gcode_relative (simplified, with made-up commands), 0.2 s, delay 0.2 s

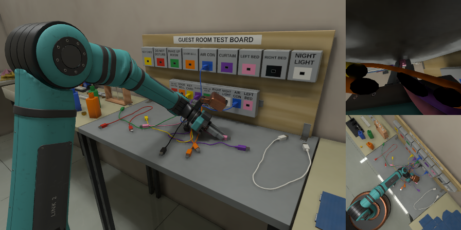R 765 166 16, 49 -69 -54, 81 58 0, 16. Camera 208 -393 446, 47 79 -39, 85 -53 -5

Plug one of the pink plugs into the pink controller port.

G91 G1 X-4.3 Y5.9 Z18.1 A2.1 B1.5 C1.3 S0.0
